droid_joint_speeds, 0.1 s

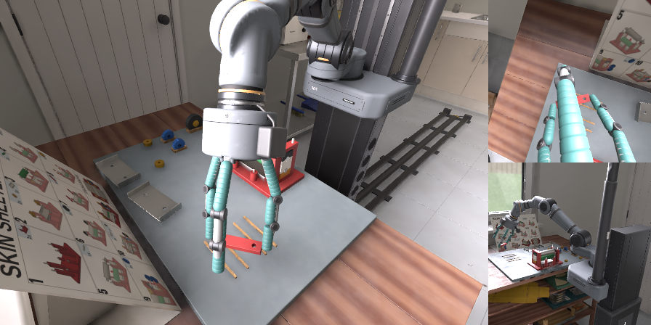R joints -14 -5 51 57 0 56 -65, 759 283 130, 32 31 -89, 85 -50 13, 93. Torso joints 743. Base. Camera 914 474 467, -54 -60 -60, -76 65 3

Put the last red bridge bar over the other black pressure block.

[-0.19, 0.22, -0.59, 0.39, -0.70, 0.57, 1.18, 0.37, 0.000, 0.000, 0.000, 0.00]
